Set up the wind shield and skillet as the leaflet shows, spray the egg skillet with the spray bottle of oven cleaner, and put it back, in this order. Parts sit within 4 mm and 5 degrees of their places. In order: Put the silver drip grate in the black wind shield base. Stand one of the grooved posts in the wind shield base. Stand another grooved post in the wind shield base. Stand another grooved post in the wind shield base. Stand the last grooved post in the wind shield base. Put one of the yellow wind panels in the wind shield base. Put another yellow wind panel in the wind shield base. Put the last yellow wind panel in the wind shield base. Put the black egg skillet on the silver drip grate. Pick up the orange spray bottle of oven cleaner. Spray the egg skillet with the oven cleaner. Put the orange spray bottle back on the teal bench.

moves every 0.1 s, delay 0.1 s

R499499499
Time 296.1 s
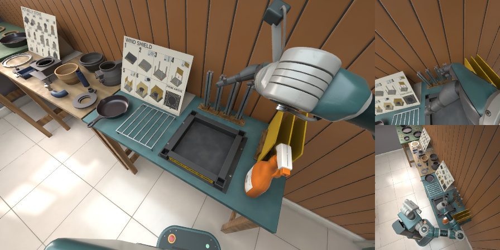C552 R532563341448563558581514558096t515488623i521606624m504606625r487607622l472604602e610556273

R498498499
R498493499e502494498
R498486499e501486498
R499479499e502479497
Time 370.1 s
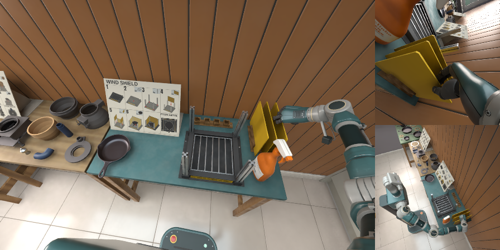C552 R613643367509586551401501515000t515541624i523555625m507555625r490540562l479540556e604588266

R498455499r500500497l500500498
R498446499l500500498
R498441499t501515495r500501497l500501498
R498441499e508477502
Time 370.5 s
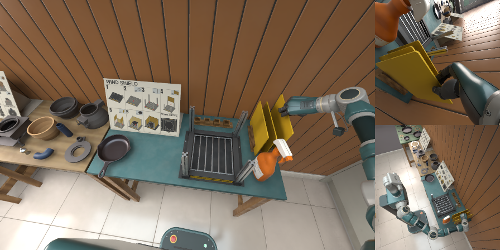C552 R612624367509585551401501515000t515541624i524555626m506555625r490540559l479540554e608581265

R499441499r500501498l500501498e507475504
R498441499
R498441499
R496443499500501500500r500501499l500501499
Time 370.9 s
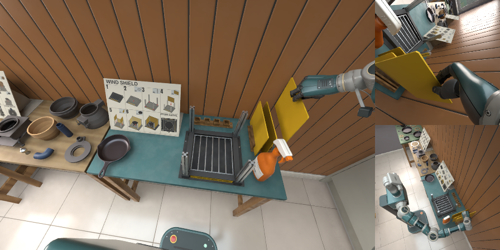C552 R612599367509585551401501515000t515541625i524555626m506555625r490541557l478541552e611571266

R488450500500506500500
R479461501500511500500
R471478501501515500500r499502499
R466491502501518500500e506500488
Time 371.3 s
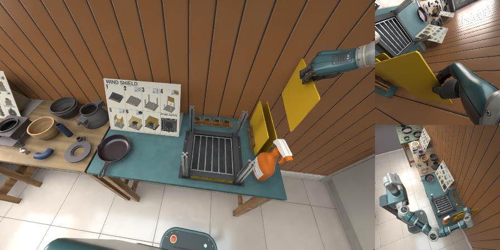C552 R608582367512586550403501523000t515541625i524555626m506555625r490542556l478542551e611567266

R463499502501519501500e505501489
R463499502502520501500e502504494
R462500502502520501500e499504500
R462499503501520501500
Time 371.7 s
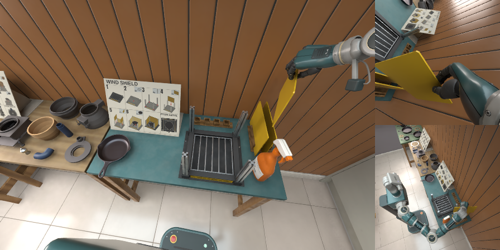C552 R593580369527585546415499552000t515541625i524555626m506555625r490543555l478542551e613568263

R463498503501520501500
R463499503501520500500
R464500502501519500500
R464499502501519501500
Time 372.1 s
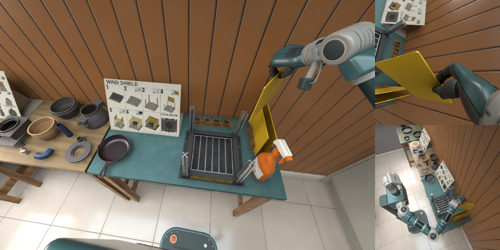C552 R580580370537585538430498572000t515541625i524555626m506555625r490543555l478542551e611569267

R464499503501520501500
R464499503501520500500
R464499503502520500500
R464499503502520500500
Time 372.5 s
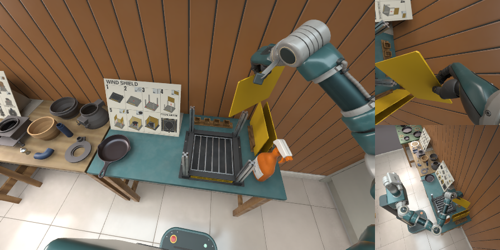C552 R565581372547585526456497590000t515541625i524555626m506555625r490543555l478542551e601570281

R464499503501520500500
R464499503501520500500
R464499503501520500500e462494531
R465500503501520500500
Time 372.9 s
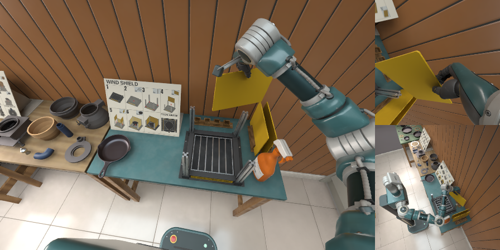C552 R550581373552585513484494599000t515541625i524555626m506555625r490543555l478542551e586570295

R466499503501519500500
R469500503501517500500
R477503502500512500500
R486508500500507500500
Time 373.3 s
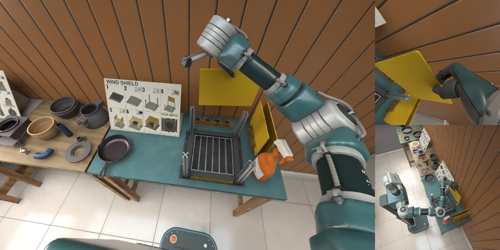C552 R538581374553585500511493599000t515541625i524555626m506555625r490543555l478542551e571568303

R495510499500503500500
R498508499
R499504499
hold
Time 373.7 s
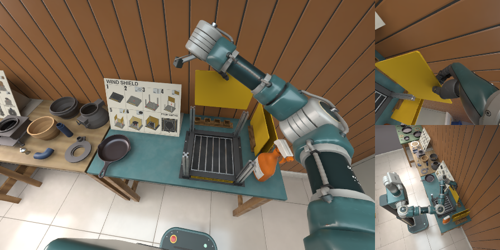C552 R536584374553585498515494599000t515541625i524555626m506555625r490543555l478542551e569570304

hold
hold
R499501499500499501500
R500502498500498502500
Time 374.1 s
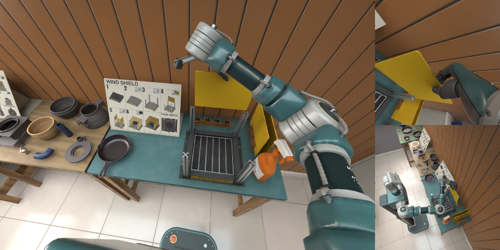C552 R536585374553585498515494599000t515541625i524555626m506555625r490543555l478542551e570570303

R501503498500498502500
R500503498
R499503499
R498503499
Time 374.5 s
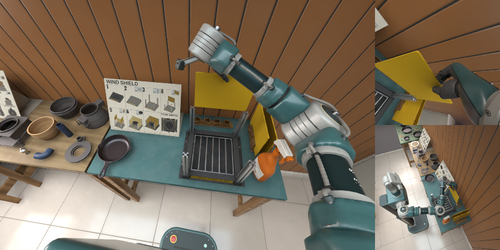C552 R536586374551586499513494599000t515541625i524555626m506555625r490543555l478542551e571571302

R498502499
hold
hold
R498500498
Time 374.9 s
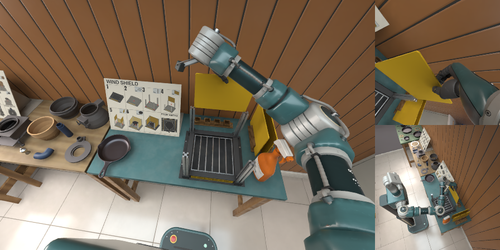C552 R536587374551586499513494599000t515541625i524555626m506555625r490543555l478542551e571572302

R498502497
R498504497
R499506499
R499508500499500501500
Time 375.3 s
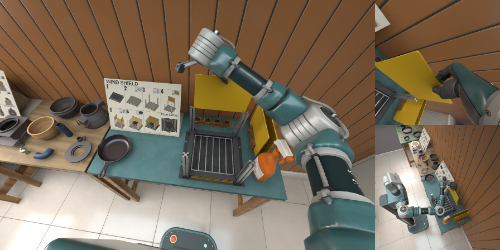C552 R536589374551586499513494599000t515541625i524555626m506555625r490543555l478542551e571573302

R499510500
R499507500
hold
hold
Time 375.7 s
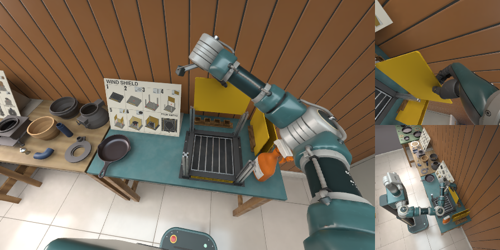C552 R536592374550587498513495599000t515541625i524555626m506555625r490543555l478542551e571574301

hold
R499512499
R499526499e502511496
R499538498e502516494
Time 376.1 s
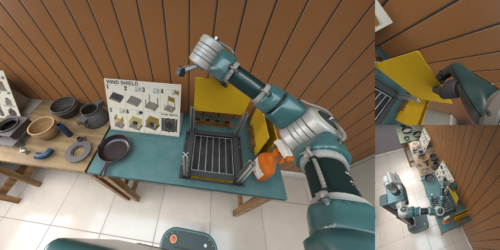C552 R536594374550587498513495599000t515541625i524555626m506555625r490543555l478542551e571575301

R499542499e501518493
R499545498
R498544499
R498544499
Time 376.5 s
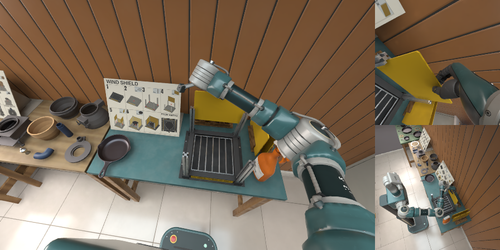C552 R536611374550586498513495599000t515541625i524555626m506555625r490543555l478542551e572583298

R498543499
R499537498
R499529498
R499520499
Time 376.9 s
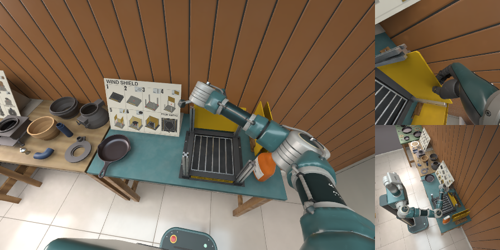C552 R536631374550586498513495599000t515541625i524555626m506555625r490543555l478542551e570592294

R498512499
R498505499e499499501
hold
R499500499
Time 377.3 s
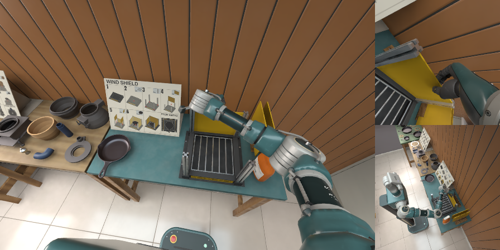C552 R536635374550586498513495599000t515541625i524555626m506555625r490543555l478542551e570593294

hold
Rt501510496i499494497m500494497
Rt500504499i499498499m500498499
Rt500499500i500501500m500501500
R499500499t500499500i500502500m500502500
Rt500499500i500502500m500502500
Rt500498500i500503500m500503500
